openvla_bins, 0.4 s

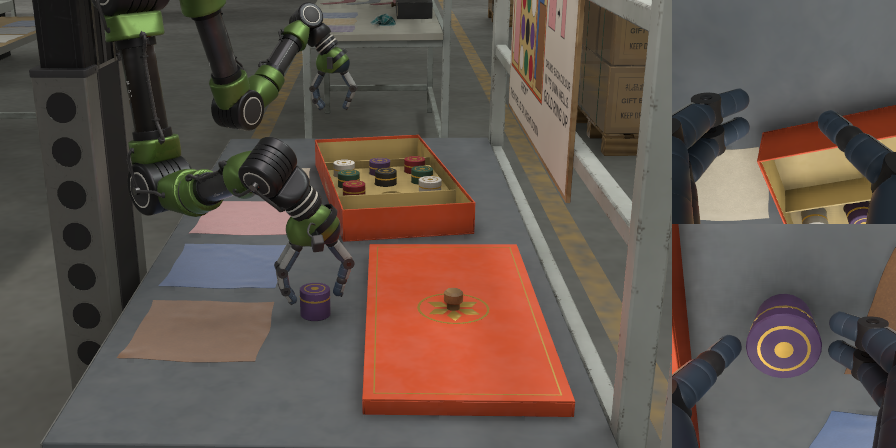R -36 113 1549, 2 94 34, -98 9 -20, 64, tips 0 -41 146, 12 41 147, -12 41 147. L -7 -328 2479, 2 94 35, 98 6 -21, 50, tips 0 34 145, 12 -33 147, -12 -33 147. Base. Camera 1480, -2 -94 -34

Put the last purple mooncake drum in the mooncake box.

128 128 128 128 128 128 113 128 132 128 128 125 128 128 125 127 128 128 128 128 128 128 101 128 128 128 128 128 128 128 128 128 128 128 128
